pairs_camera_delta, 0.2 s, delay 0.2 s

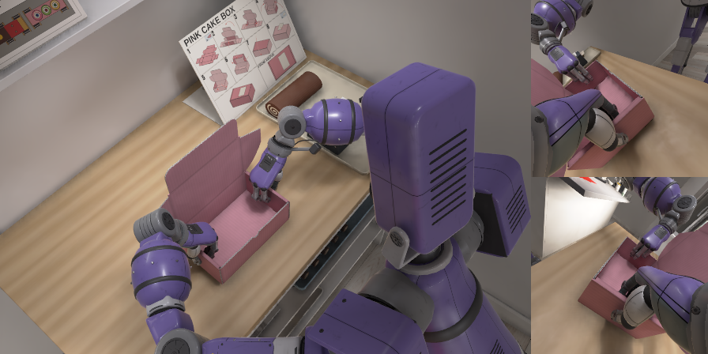R 7 50 1367, 0 59 81, -67 61 -43, 4, tips 16 36 123, 23 55 123, 5 55 122, -11 43 54. L -156 201 1264, -7 66 75, -79 42 -44, 4, tips 16 -35 124, 22 -56 124, 6 -53 123, -10 -43 55. Base. Camera 1178, -2 -60 -80

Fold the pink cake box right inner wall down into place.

R: position x=+1 y=+8 z=+10 rotation rx=-0.9 ry=+1.1 rz=-0.7 grip=-4 thumb thumb_x=+1 thumb_y=+19 thumb_z=-7 index index_x=-1 index_y=-5 index_z=-2 middle middle_x=+0 middle_y=-4 middle_z=-1 ring ring_x=+0 ring_y=+0 ring_z=+2 | L: position x=+0 y=+1 z=+2 rotation rx=+0.2 ry=-0.3 rz=-2.5 grip=-4 thumb thumb_x=+0 thumb_y=-18 thumb_z=-6 index index_x=-1 index_y=+9 index_z=-3 middle middle_x=+0 middle_y=+3 middle_z=-1 ring ring_x=+0 ring_y=+0 ring_z=+1 | base forward=+0 left=+0 turn_left=+0.0
